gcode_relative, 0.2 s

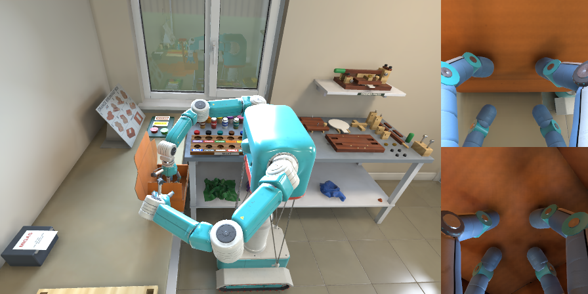R 509 10 15, 1 -1 -100, 0 -100 1, 40, tips 0 -27 123, 27 0 123, 0 27 123, -27 0 123. L 506 202 88, -2 -73 -68, -72 -46 52, 54, tips 0 33 123, 33 0 123, 0 -34 123, -34 0 123. Base. Camera 331 896 877, -7 -81 -58, -100 4 5

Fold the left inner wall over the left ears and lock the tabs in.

T1 G91 G1 X0.0 Y0.0 Z0.0 A0.0 B0.0 C0.0 S44.3
T1 M100 (thumb) 0.0 1.7 0.2
T2 G91 G1 X0.2 Y-9.3 Z-3.8 A3.5 B0.0 C0.1 S55.3
